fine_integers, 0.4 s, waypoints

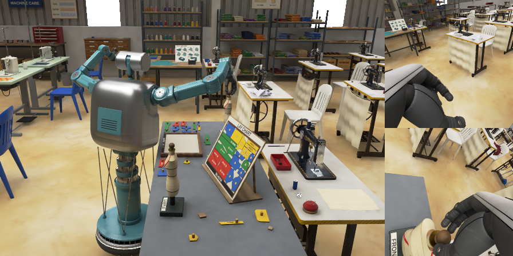R 518 -496 316, -18 6 -98, 92 -35 -19, 29, tips 15 25 124, 23 69 125, 6 68 125. L 497 347 410, 11 -56 -82, -98 -20 0, 19, tips 15 -23 124, 16 -71 125, 7 -43 74. Base. Camera -1616 -1302 854, 84 43 -33, 46 -89 1
51822,-49577,31638,-24558,-16939,1686,2894,1478,2450,12408,2343,6857,12512,647,6831,12526,49742,34709,41007,20752,-16992,6426,1905,1532,-2288,12418,1559,-7077,12513,665,-4310,7389,0,0,0

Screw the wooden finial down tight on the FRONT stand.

51820,-49399,31587,-15280,-26167,2528,2819,1471,2507,12399,2340,6790,12510,645,6824,12529,49781,34724,40993,20757,-16995,6425,1929,1549,-2296,12422,1560,-7026,12509,664,-4315,7405,4,3,1
